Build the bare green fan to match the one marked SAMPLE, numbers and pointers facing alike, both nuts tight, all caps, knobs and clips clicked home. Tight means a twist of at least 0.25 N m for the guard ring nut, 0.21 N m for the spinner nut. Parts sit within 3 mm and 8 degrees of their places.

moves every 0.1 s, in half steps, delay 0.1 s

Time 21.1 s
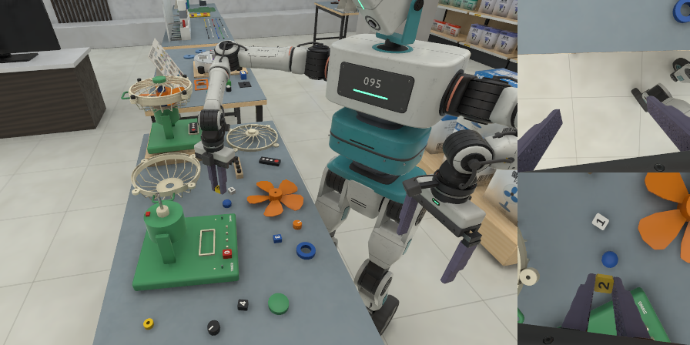C536 R460667448500600501590500457026e468573518 L585639360500600500470500595128e659566350

R522492375498446501500
R524496374498446501500
R526498377498448501500e513506379
R526504387498460501500e521506393
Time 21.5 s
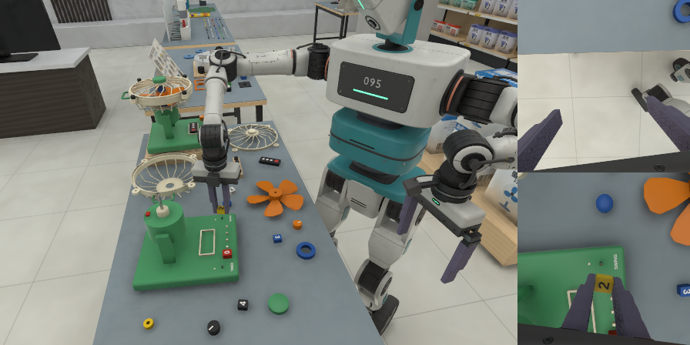C536 R466665420500600501600500497026e468574491 L585639360500600500470500595128e659565350

R522514407497472500500
R512524449
R503526483498496501500
R498518501498500501500
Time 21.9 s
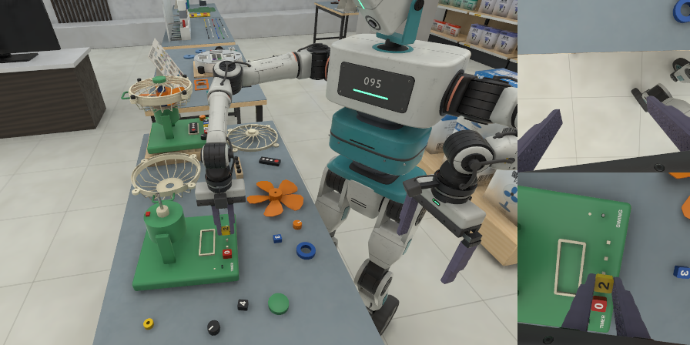C536 R469670407500600500599500510026e472578478 L585639360500600500470500595128e659566350

hold
hold
R498500501
R498502501
R498516501
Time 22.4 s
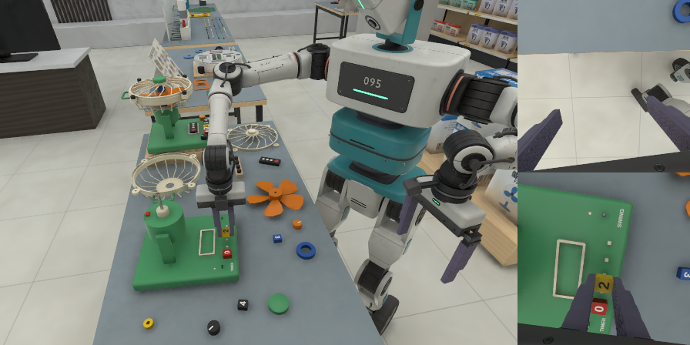C536 R469670408500600500600500510026e472578479 L585639360500600500470500595128e659566350

R500530500503500500500
R500530500
R500522500
R501518502
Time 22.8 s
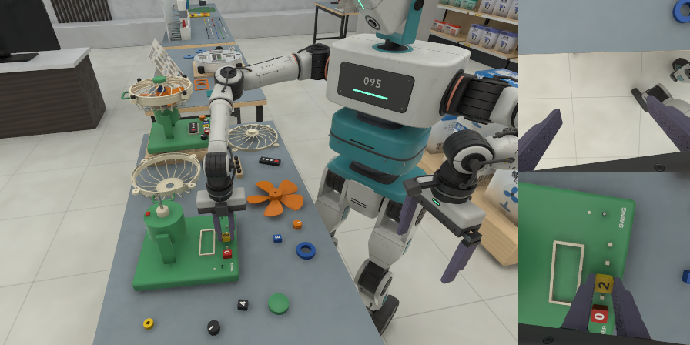C536 R469676408500600501600500510026e473581477 L585639360500600500470500595128e659566350

R500518500
R500516500
R498518501
R498520501
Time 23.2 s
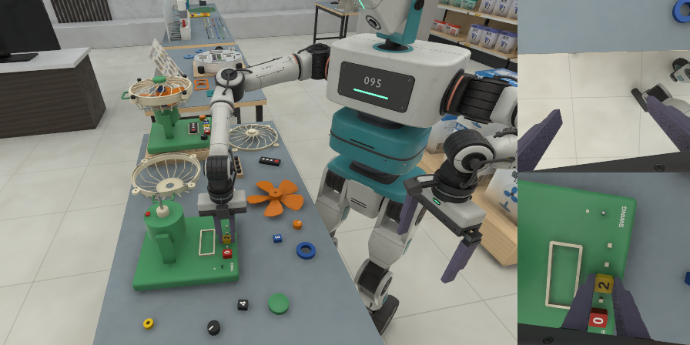C536 R469678408500600501600500510026e473582477 L586638360500600500470500595128e659566350

R498520501500500500500
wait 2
R498506501
R498496501
R498494501
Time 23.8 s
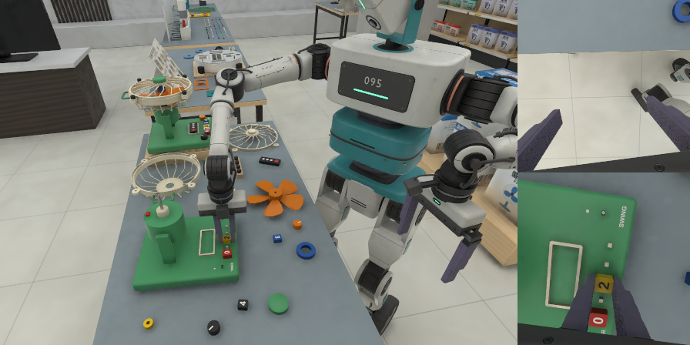C536 R469678408500600500600500510026e473582477 L585639360500600500470500595128e659566350

hold
hold
R497496500
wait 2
R498496501500500500510
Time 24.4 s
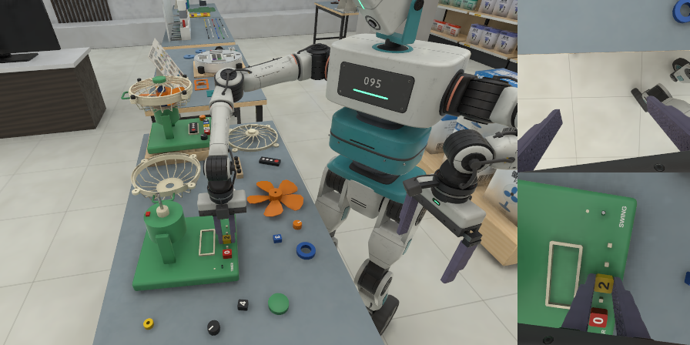C536 R469678408500600500600500510026e473582477 L585639360500600500470500595128e659566350

R498496501500500500509
hold
hold
hold
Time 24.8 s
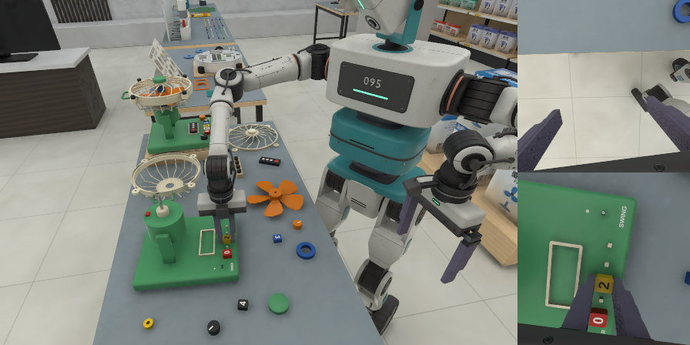C536 R469677408500600500600500510036e473582477 L585639360500600500470500595128e659566350

hold
R502490499
R502468499
R503458500500492500500
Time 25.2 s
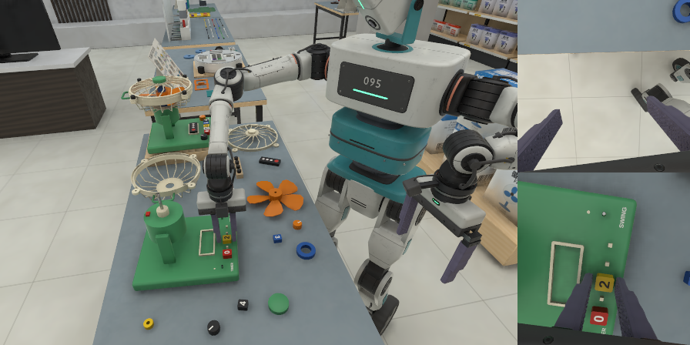C536 R469674408500600500599500510035e472580478 L585639360500600500470500595128e659566350

R507466502500478500500
R515474504502460499512
R524480505502440499500
R531486505500428500500
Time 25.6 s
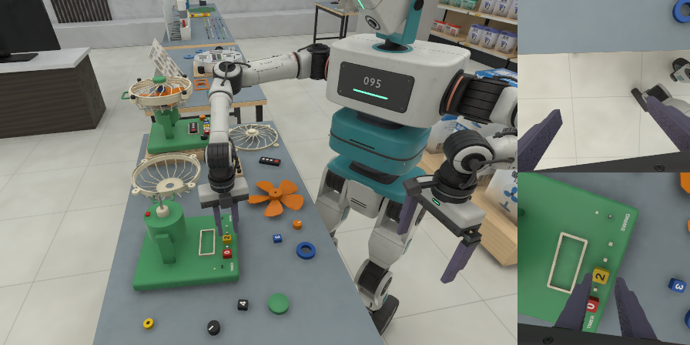C536 R472668408500600501592500539046e472577479 L585639360500600500470500595128e659566350

R535492507500426500500
R539498509500424500500e498488501
R539502509500424500500
R539504509500424497500
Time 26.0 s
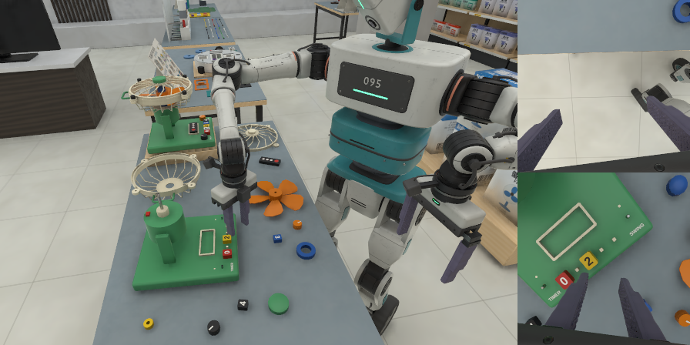C536 R480667410499600500556500583047e471575480 L585639360500600500470500595128e659566350

R538508507500426497500
R538510507500426500500
R538510507500424500500
R538512507502424499500
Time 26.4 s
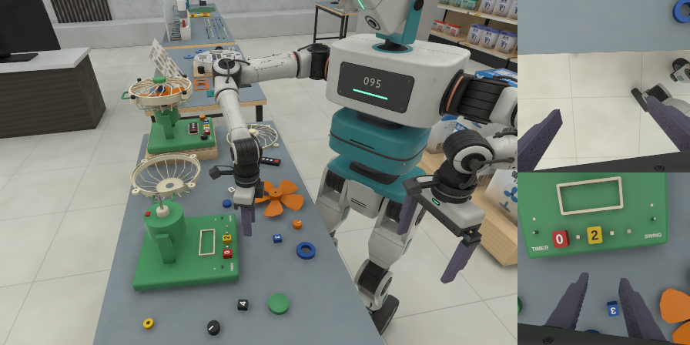C536 R488669412500600500501500600047e471576480 L585639360500600500470500595128e659566350

R538514507502424499500
R536514508500424500500
R537512510500424500500
R536512508500424500500e502498493
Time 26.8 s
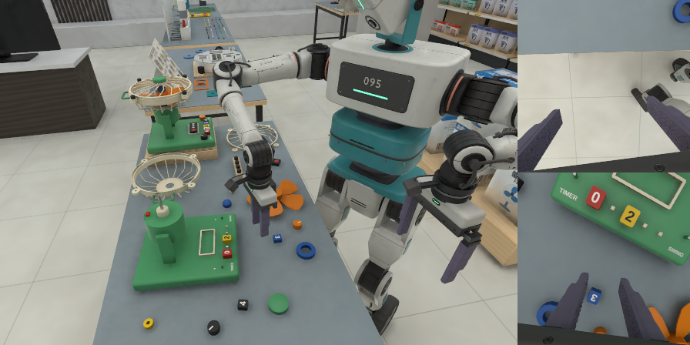C536 R497672414500600500446500584047e472578479 L585639360500600500470500595128e659566350

R535512507499424498500e505500489
R531512505499426498500e505502489
R526514506500426500500
R524514505500424500500
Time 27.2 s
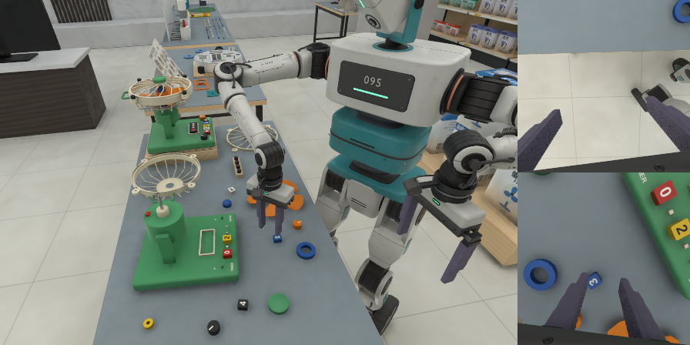C536 R503674415500600500412500547047e472577477 L585639360500600500470500595128e659565350

R520512503500424500500
R515510504500434500500
R512510503500452500500
R507508502500472500500
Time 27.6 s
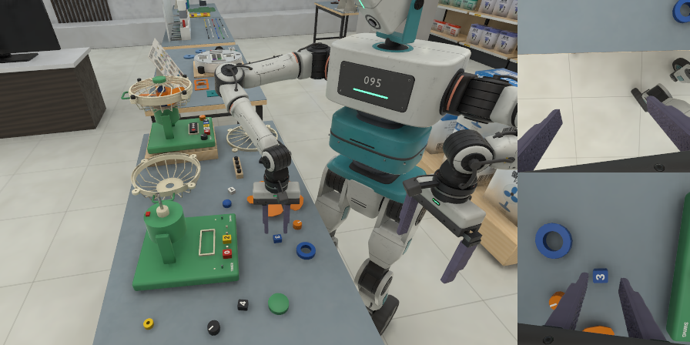C536 R507677416500600500400500493047e473579475 L585639360500600500470500595128e659565350

R503504500500488500500
hold
hold
hold
R501520502500498500500
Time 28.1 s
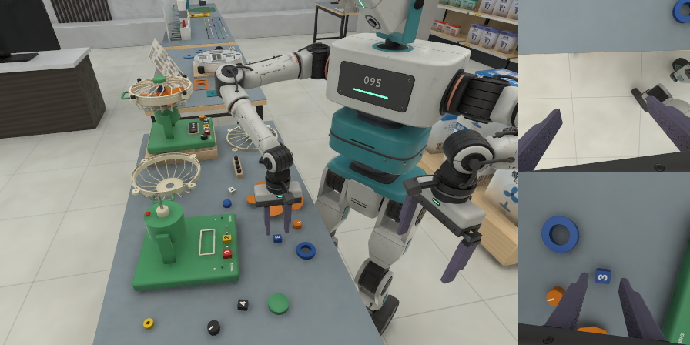C536 R507678416500600500401500488047e473579475 L585639360500600500470500595128e659565350

R503538500500494500500
R503544500
R500538500
R498522501
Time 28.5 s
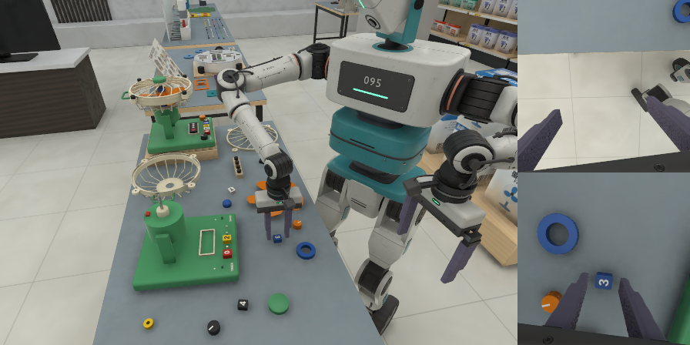C536 R508684416500600500401500485047e474583474 L585639360500600500470500595128e659565350

hold
hold
R500498500500500500460
R500500500500500500460
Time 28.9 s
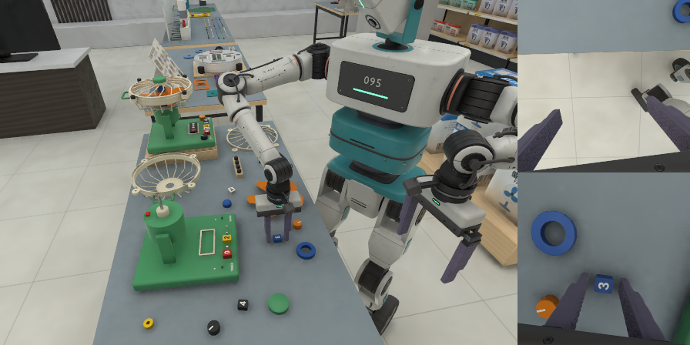C536 R508687416500600500401500485047e475584474 L585639360500600500470500595128e659565350

R500500500500500500460
R500500500500500500468
hold
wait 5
R500476500
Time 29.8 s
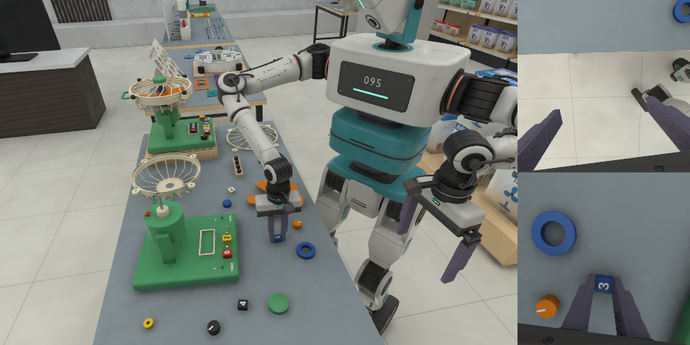C536 R508687416500600500401500485026e475584474 L585639360500600500470500595128e659565350

R500456500500502500500
R494458499500514500500
R487472499502530499500
R482476499502550499500e496484505
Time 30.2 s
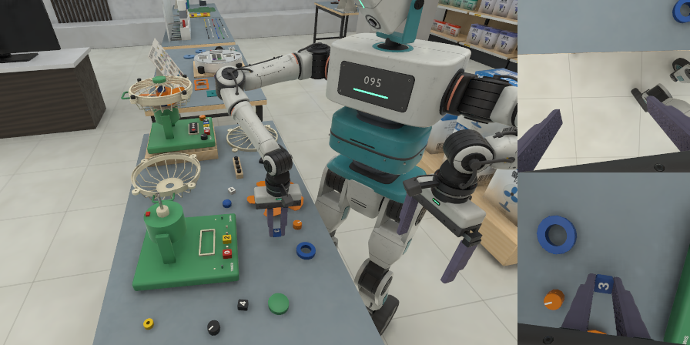C536 R506679416500600500400500497026e473580476 L585639360500600500470500595128e659565350

R474478499500568500500
R473480500500576500500
R470482500500576500500
R467486499500576500500
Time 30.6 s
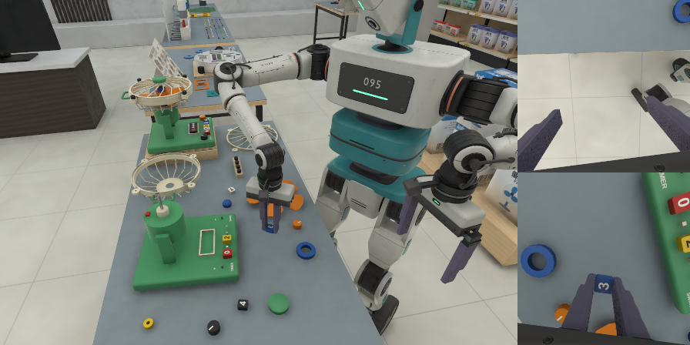C536 R501675416500600500410500543026e472578478 L585639360500600500470500595128e659566350

R464486499500576500500
R464486499500576500500
R464486499500576500500
R466486498500576500500e498490507
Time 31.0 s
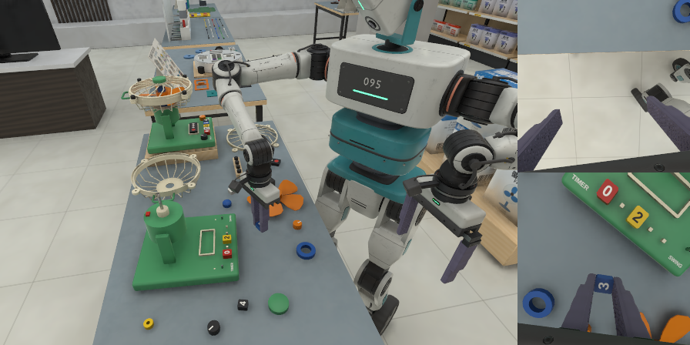C536 R494671416500600500448500586026e471577482 L585639360500600500470500595128e659566350

R466486498501576502500
R464488499500576500500
R466488500500576500500
R466488500500576500500
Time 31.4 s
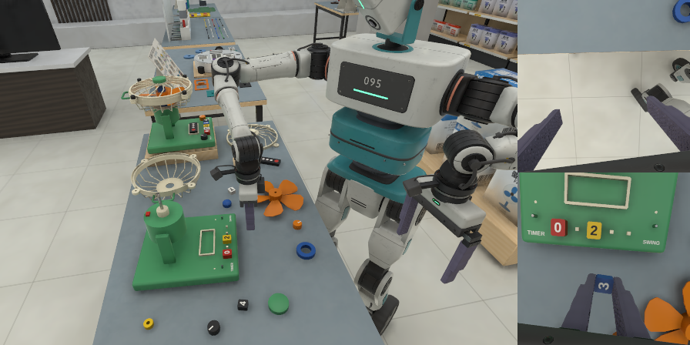C536 R485668415500600500511500599026e470576484 L585639360500600500470500595128e659566350

R466488498500576500500
R463490497500576500500
R464492499500576500500e498494504
R466496500500576503500e500492503
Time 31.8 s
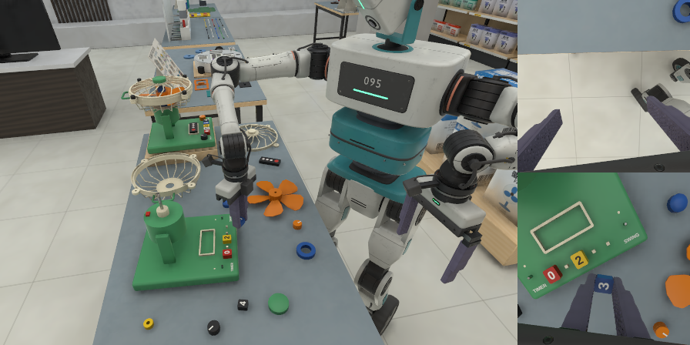C536 R477666415501600500564500577026e470575486 L585639360500600500470500595128e659566350

R467498499500576503500e498496501
R470500500500576500500
R473504500500574500500
R477506499500558500500
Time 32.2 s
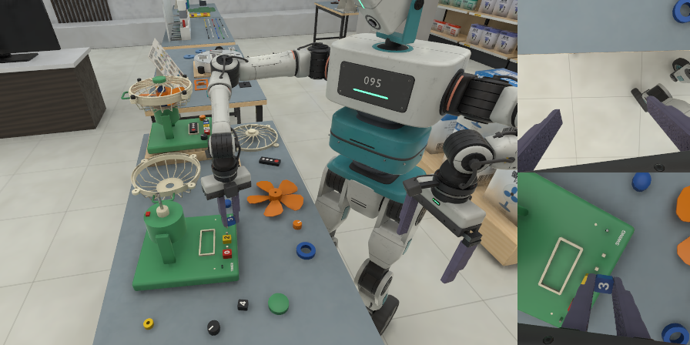C536 R471666415500600500594500535026e469575486 L585639360500600500470500595128e659565350

R482508499498540501500
R489516498498520501500
R497526500
R500518500500500500500
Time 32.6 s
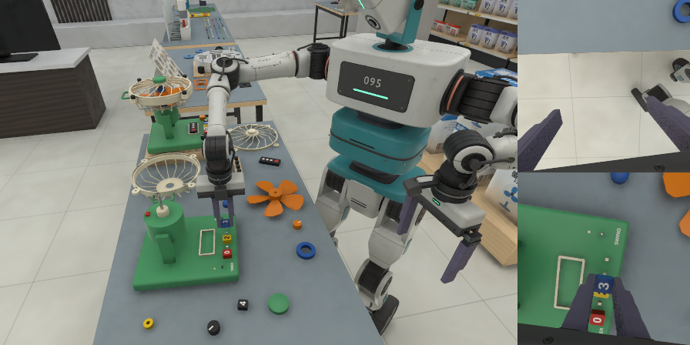C536 R468670415500600500599500510026e470577486 L585639360500600500470500595128e659565350

R500506500
hold
hold
hold
R500516500502500499500
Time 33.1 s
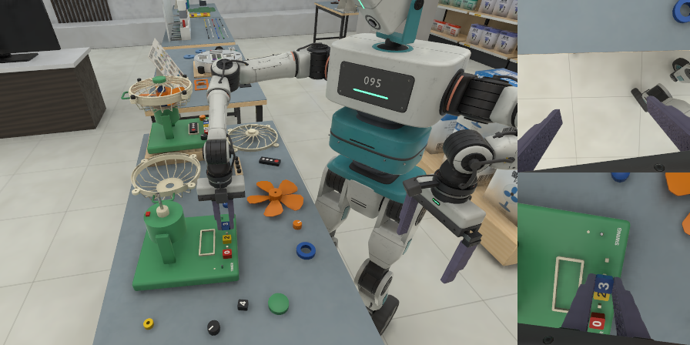C536 R468670415500600500599500510026e470578486 L585639360500600500470500595128e659565350

R503530500
R503530500
R500522500
R500518500
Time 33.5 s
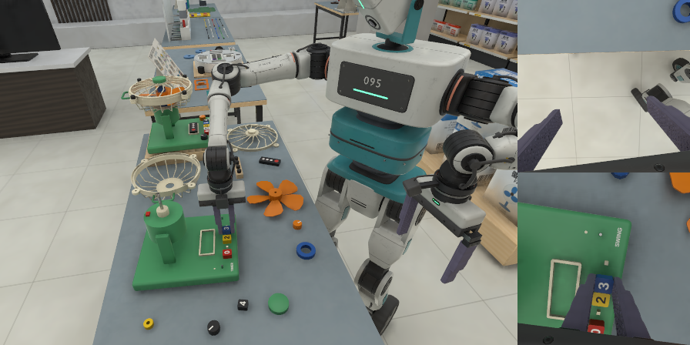C536 R468676415500600500599500510026e470580484 L585639360500600500470500595128e659565350

R500518500
R500516500
R500518500
R500518500
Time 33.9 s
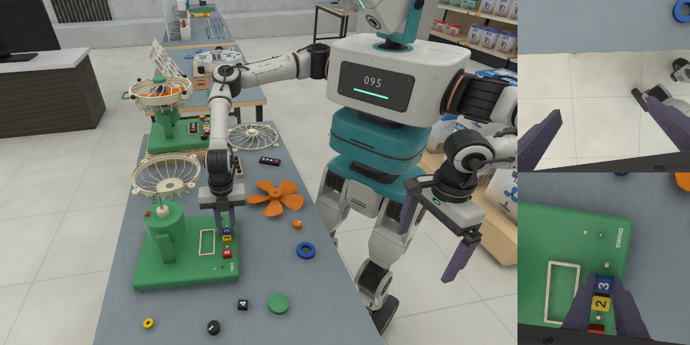C536 R468678415500600500599500510026e470582484 L585638360500600500470500595128e659565350

hold
hold
R500506500
R500496500
R500494500
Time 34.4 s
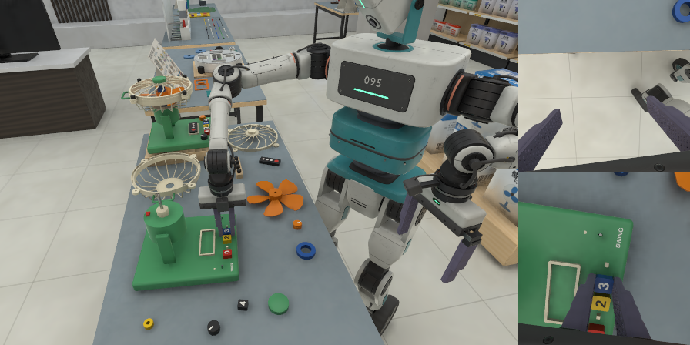C536 R468678415500600500599500510026e470582484 L585639360500600500470500595128e659566350

hold
hold
R500496500
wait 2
R500496500503500500510
R500496500503500500509
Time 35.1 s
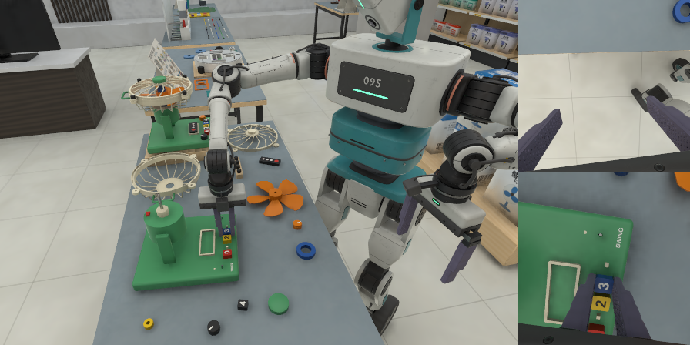C536 R468678415500600500599500510026e470582484 L585639360500600500470500595128e659565350

R500496500500500500500
hold
hold
hold
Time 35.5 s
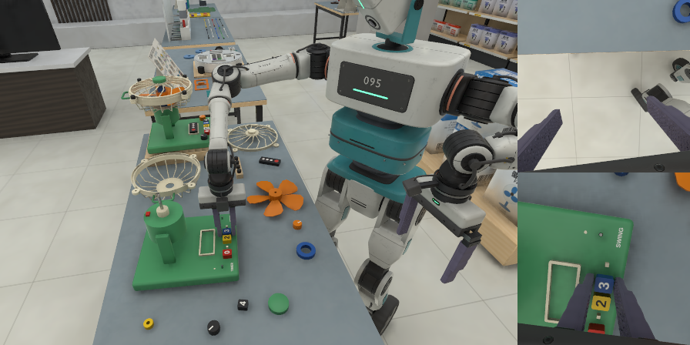C536 R468677415500600500599500510035e470581484 L585639360500600500470500595128e659565350

R500492500
R500470500
R522454506e495468514
R559452516500502500500e495462516 Le500502500
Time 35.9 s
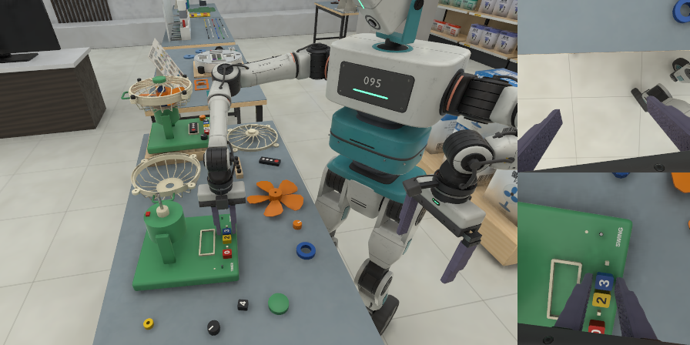C536 R469673415500600500599500510035e470578485 L585639360500600500470500595128e659565350

R588468525500506500516
R610492531502508499500
R620510532502508499500
R622524535502508499500
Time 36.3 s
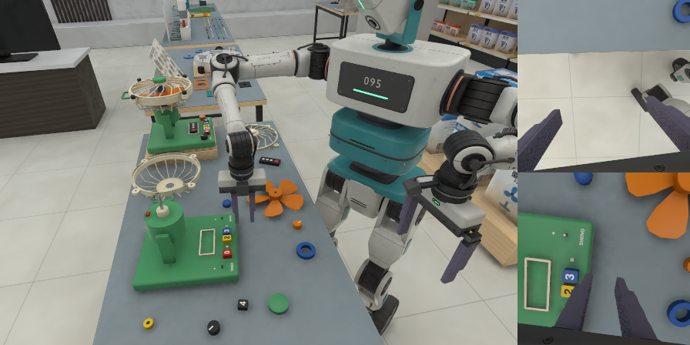C536 R489668420499600500600501506038e469574487 L585639360500600500470500595128e659566350

R621528533499508498500
R620528532499508498500e513518461
R606528529500508497500e517522455
R581530523502506499500e516528461
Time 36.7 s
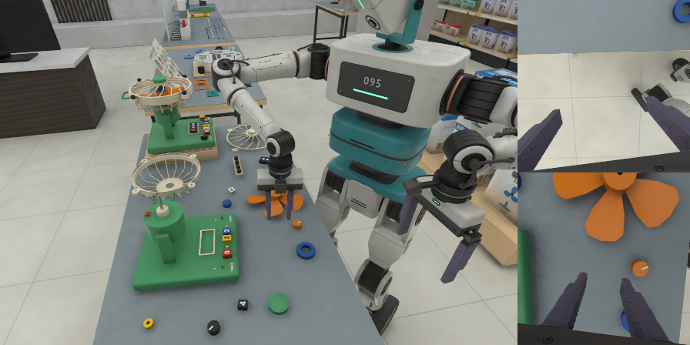C536 R515674427499600500600501500051e472578480 L585639360500600500470500595128e659566350

R549524513e511522475
R522512506e505508489
R506502501499500498500
R500500500
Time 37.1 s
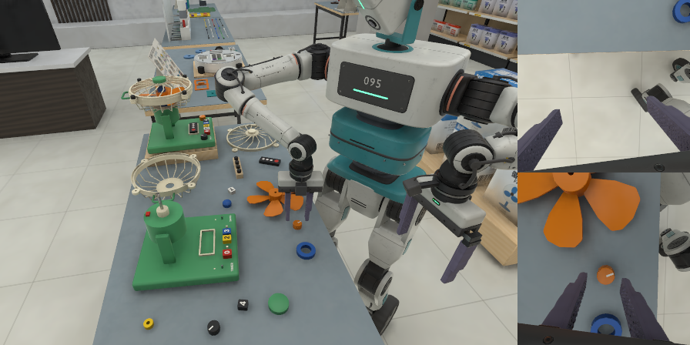C536 R525678430500600500600500498051e473581476 L585639360500600500470500595128e659566350

hold
R500512503
R501530504
R502544506
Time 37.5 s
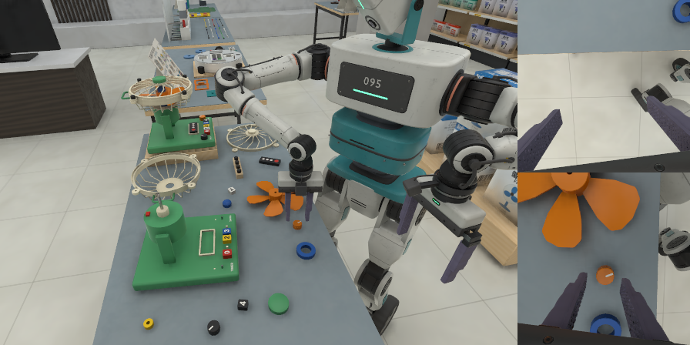C536 R525679430500600500600500498051e473583476 L585639360500600500470500595128e659566350

R501546502
R500534500
R500516500
hold
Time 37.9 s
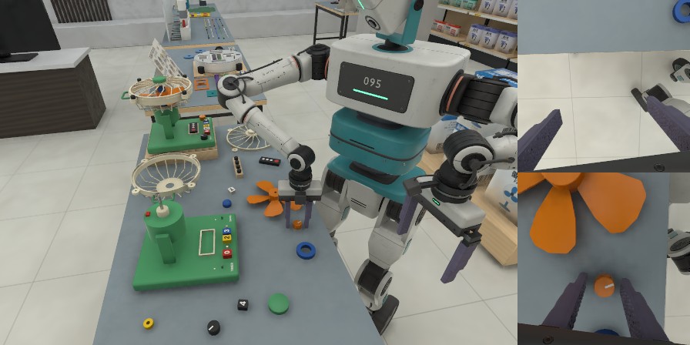C536 R525688431500600500600500498051e474587476 L585639360500600500470500595128e659566350

R500502500500498500460
R500502500500498500460
R500502500500500500460
hold
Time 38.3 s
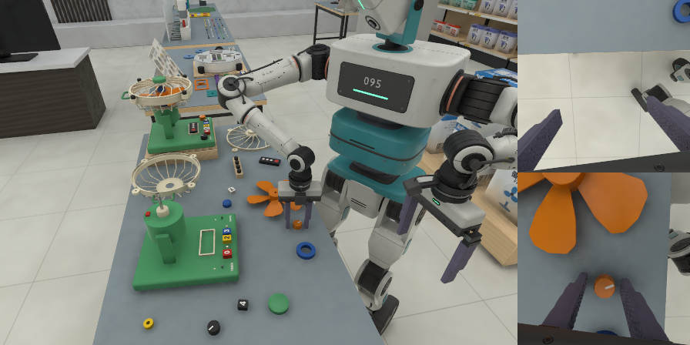C536 R525688431500600500600500499050e474587476 L585639360500600500470500595128e659566350

hold
R500502500500500500464
hold
hold
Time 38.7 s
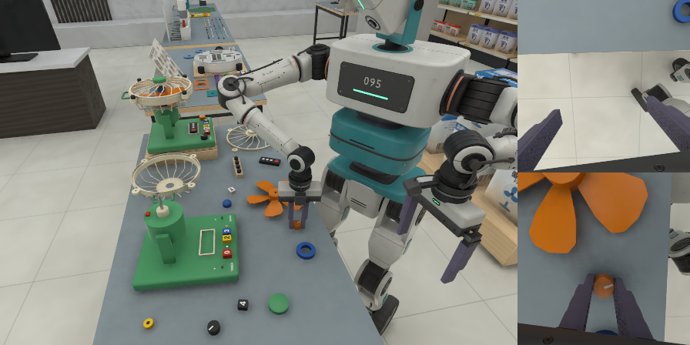C536 R525688430500600500600500499029e474587476 L585639360500600500470500595128e659566350

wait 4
R501478502
R498456501500498500500
R487452499500486500500
R476460500500472500500
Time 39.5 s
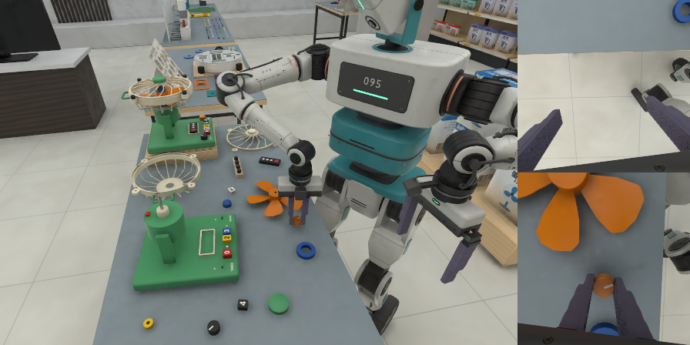C536 R524680431500600500600500503029e473583477 L585639360500600500470500595128e659566350

R463468500500452500500e490458520
R453474500500436500500
R446478500502430499500
R444482501503430500500
